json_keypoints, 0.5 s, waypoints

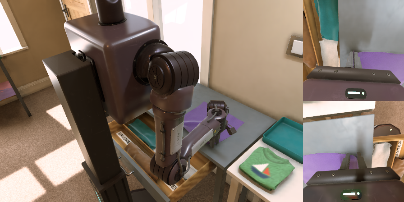R 371 -151 822, 3 0 -100, -100 0 -3, 23. L 352 95 822, 4 0 -100, 100 0 4, 2. Base. Camera -233 -578 1613, 45 67 -59, 79 -61 -10
{"right": {"points": [367.4, -150.8, 941.9, 392.6, -151.3, 822.7, 350.0, -151.3, 821.3]}, "left": {"points": [347.3, 95.3, 941.8, 362.7, 95.0, 822.3, 340.9, 95.0, 821.5]}, "base": [0.0, 0.0, 0.000]}

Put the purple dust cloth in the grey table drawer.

{"right": {"points": [366.2, -150.3, 944.6, 403.0, -150.8, 825.7, 336.8, -150.9, 823.6]}, "left": {"points": [345.7, 94.9, 944.2, 383.1, 94.9, 825.5, 316.9, 94.3, 823.1]}}
